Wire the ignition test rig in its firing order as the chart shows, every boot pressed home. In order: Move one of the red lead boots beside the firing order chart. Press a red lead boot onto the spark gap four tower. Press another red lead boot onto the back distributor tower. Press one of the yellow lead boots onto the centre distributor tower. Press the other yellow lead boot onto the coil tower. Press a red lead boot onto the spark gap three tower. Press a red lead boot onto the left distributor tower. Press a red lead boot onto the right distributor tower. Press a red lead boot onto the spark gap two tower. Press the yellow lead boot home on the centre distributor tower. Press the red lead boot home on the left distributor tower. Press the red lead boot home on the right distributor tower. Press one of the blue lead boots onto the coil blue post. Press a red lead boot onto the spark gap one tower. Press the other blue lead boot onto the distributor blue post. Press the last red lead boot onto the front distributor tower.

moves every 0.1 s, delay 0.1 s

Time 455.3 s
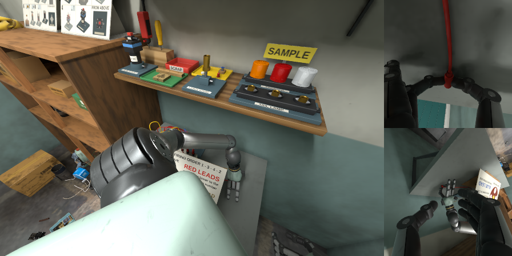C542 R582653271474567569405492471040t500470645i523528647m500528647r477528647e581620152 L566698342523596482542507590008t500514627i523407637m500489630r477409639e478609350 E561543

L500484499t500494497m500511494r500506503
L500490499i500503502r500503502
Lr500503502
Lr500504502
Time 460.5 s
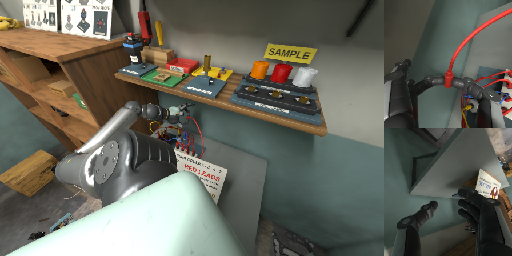C542 R583653271474567569405492471040t500470645i523528647m500528647r477528647e582620153 L492622406576548544495571430008t500514628i523422645m500489630r477423645e406599307 E561543

L471495501493494493500t500488493i500503501m500518489r500502501
L479497500495495495500t500492495i500504501m500513493r500503501
L489498499497497497500t500492496i500502501m500512494r500502501
Li500499500r500499500
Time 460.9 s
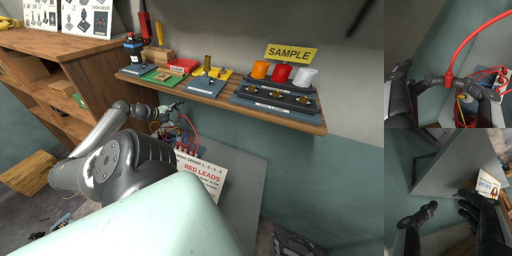C542 R583653271474567569405492471040t500470645i523528647m500528647r477528647e582620153 L483621407576546546506565424008t500514628i523425646m500488631r477425646e406599304 E561543

hold
hold
hold
hold
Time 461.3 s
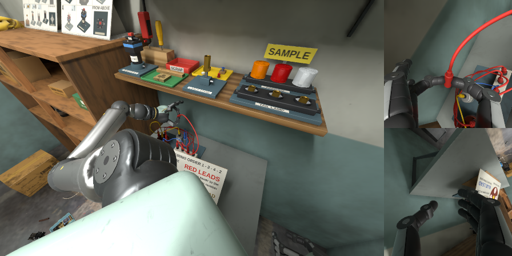C542 R583653271474567569405492471040t500470645i523528647m500528647r477528647e582620153 L483621407576546546507565424008t500514628i523423646m500488631r477423646e405599304 E561543

L500498498
hold
L500498498
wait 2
L492499497499499498500
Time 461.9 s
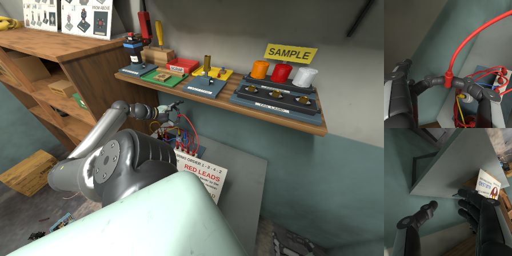C542 R583653271474567569405492471040t500470645i523528647m500528647r477528647e582620153 L483621407576546546506565424008t500514628i523423646m500488631r477423646e405599304 E561543

L483500497497497496500
L475501496496495494500
L470502496496494492500
L464504495495493490500
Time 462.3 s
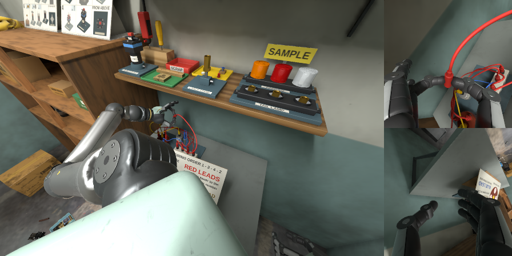C542 R583653271474567569405492471040t500470645i523528647m500528647r477528647e582620153 L474622406577542548517560422008t500514628i523423646m500488631r477423646e405600298 E561543

L461505495494492489500
L460507494494491488500
L461508494494491488500
L461511494494492488500
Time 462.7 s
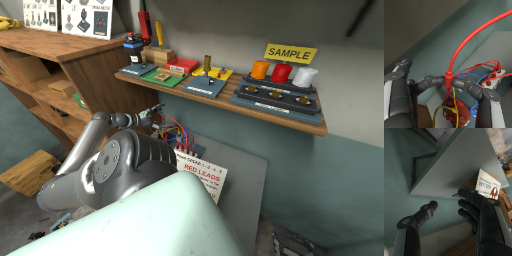C542 R583653271474567569405492471040t500470645i523528647m500528647r477528647e582620153 L457625405577533555536548420008t500514628i523423646m500488631r477423646e406603290 E561543

L461513494494492489500
L463515494494492489500
L464518493493492489500
L467522493493492489500
